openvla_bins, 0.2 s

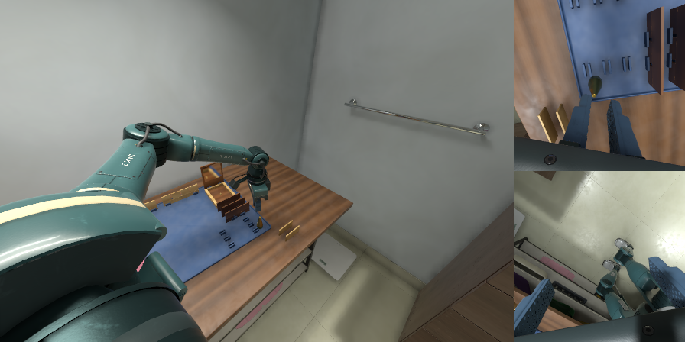R 432 172 108, 0 83 55, 0 55 -83, 110. L 0 131 702, 0 83 56, -25 -54 81, 20. Base. Head 40 34. Camera 623, 0 -83 -56

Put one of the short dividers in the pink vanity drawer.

128 128 128 128 128 128 255 168 139 129 128 97 107 47 128 128 128 128 128
